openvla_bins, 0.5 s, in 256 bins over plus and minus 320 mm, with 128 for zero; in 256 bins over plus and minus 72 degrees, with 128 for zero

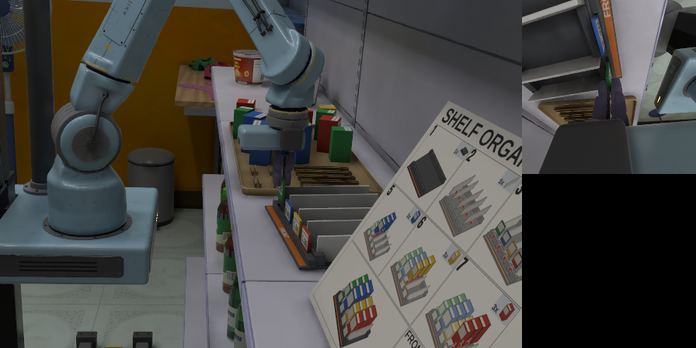R 37 6 1088, -6 95 31, -98 0 -21, 4. Base. Camera 413, 6 -95 -31

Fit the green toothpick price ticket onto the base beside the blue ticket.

128 135 130 128 128 128 0 128 128 128
